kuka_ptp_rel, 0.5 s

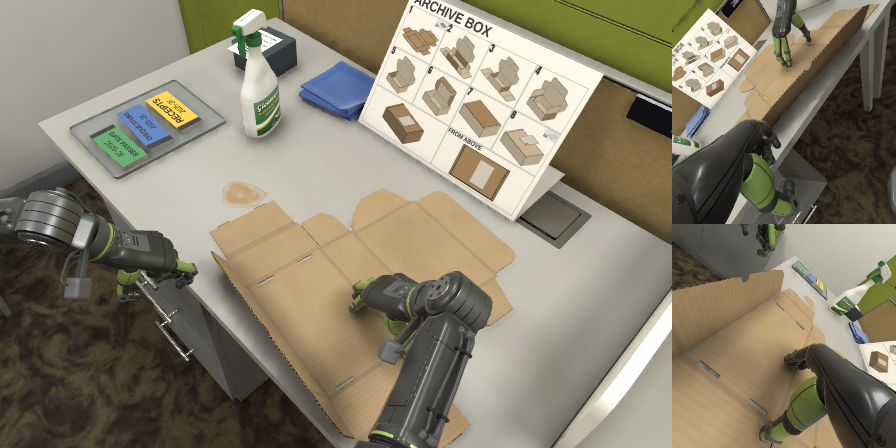R joints 69 12 -50 42 86 -81 -69, 609 -73 15, 2 2 -100, 3 100 2, 96, tips 15 -9 123, 21 105 125, 4 106 125, -13 107 122, -28 104 102. L joints 34 56 -34 137 53 -87 37, 379 201 52, -6 3 -100, -93 37 7, 32, tips 15 -15 108, 15 -79 109, 6 -44 74, -10 -40 66, -21 -39 60. Torso joints 281. Base. Camera 254 -336 781, 45 47 -76, 73 -69 1

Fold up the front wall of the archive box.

R: PTP_REL {A1 -0.98, A2 3.82, A3 0.66, A4 11.67, A5 -0.31, A6 -2.01, A7 8.55}
R: GRIP(93.2)
R: SET_thumb({thumb_x -0.3, thumb_y -1.5, thumb_z -0.2})
R: SET_middle({middle_x 0.0, middle_y 1.2, middle_z 0.0})
L: PTP_REL {A1 2.21, A2 -1.50, A3 -0.28, A4 -1.83, A5 0.68, A6 -1.15, A7 -0.87}
L: GRIP(31.5)
